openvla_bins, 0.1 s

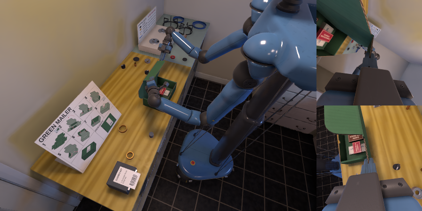R 21 -348 1292, -31 92 24, -90 -37 24, 2. L -41 -172 1070, -9 -65 75, -31 -70 -65, 2. Base. Camera 1003, 3 -62 -79

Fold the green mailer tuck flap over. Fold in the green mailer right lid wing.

128 128 128 128 128 128 0 128 128 128 128 128 128 71 128 128 128
